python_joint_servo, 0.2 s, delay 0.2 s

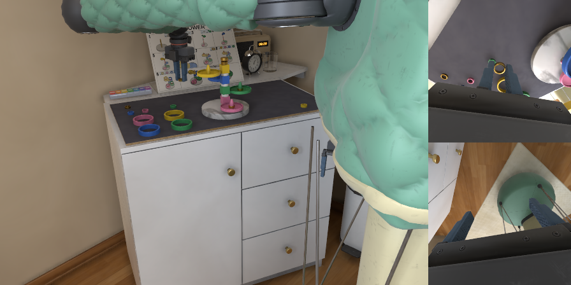R joints 34 42 -79 119 -130 82 -72, 441 -82 656, -14 10 -98, -56 -83 0, 110. L joints 82 54 -94 87 85 -79 -8, 854 415 921, 0 0 -100, -67 -74 -1, 22. Torso joints 728. Camera -634 472 1329, 90 -11 -42, -13 -99 -3
right.servo_j([0.596, 0.731, -1.383, 2.082, -2.266, 1.430, -1.250])
right.gripper.move(0.110)
left.servo_j([1.432, 0.936, -1.640, 1.520, 1.484, -1.379, -0.139])
left.gripper.move(0.022)
torso.move(0.728)

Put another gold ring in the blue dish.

left.servo_j([1.485, 0.900, -1.615, 1.675, 1.500, -1.460, 0.337])
left.gripper.move(0.017)
